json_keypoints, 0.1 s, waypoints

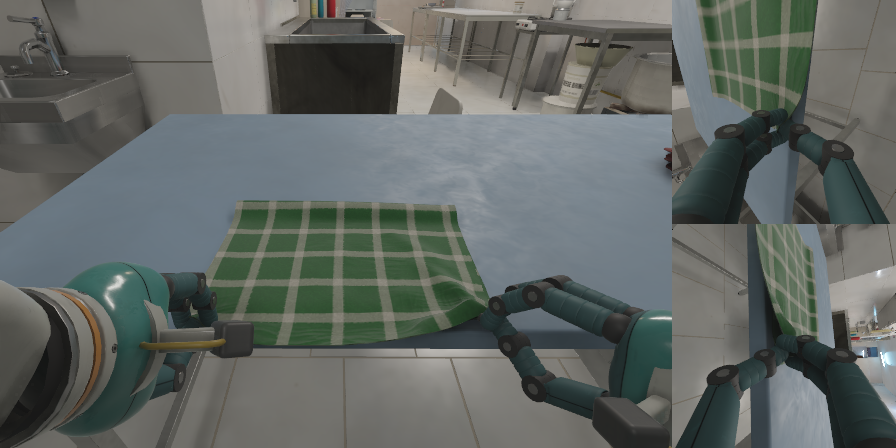R 391 -147 828, 78 48 -40, 46 -1 89, 0, tips 0 -4 142, 12 1 142, -12 8 145. L 390 128 824, 69 0 -72, -72 1 -69, 0, tips 0 3 145, 12 -4 147, -12 -2 146. Base. Head 0 34. Camera 197 0 1065, 82 0 -57, 0 -100 0
{"right": {"points": [297.0, -204.4, 875.7, 386.0, -146.5, 818.9, 395.2, -146.6, 836.7], "thumb": [0.0, -3.7, 141.9], "index": [11.5, 0.8, 142.0], "middle": [-11.5, 7.7, 145.1]}, "left": {"points": [306.6, 128.1, 910.2, 382.6, 128.3, 816.8, 397.0, 128.2, 830.6], "thumb": [0.0, 2.6, 145.3], "index": [11.5, -4.4, 147.3], "middle": [-11.5, -1.9, 146.0]}, "base": [0.0, 0.0, 0.000], "head": [0.000, 0.601]}

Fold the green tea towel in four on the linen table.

{"right": {"points": [302.4, -204.1, 888.1, 391.1, -146.1, 830.9, 400.4, -146.4, 848.6], "thumb": [0.0, 12.1, 132.7], "index": [11.5, -7.2, 137.8], "middle": [-11.5, -9.5, 137.0]}, "left": {"points": [311.3, 128.5, 922.2, 387.4, 128.3, 828.8, 401.8, 128.2, 842.7], "thumb": [0.0, -22.1, 129.0], "index": [11.5, 17.2, 135.2], "middle": [-11.5, 17.3, 135.0]}, "base": [0.2, 0.0, 0.000], "head": [0.000, 0.592]}
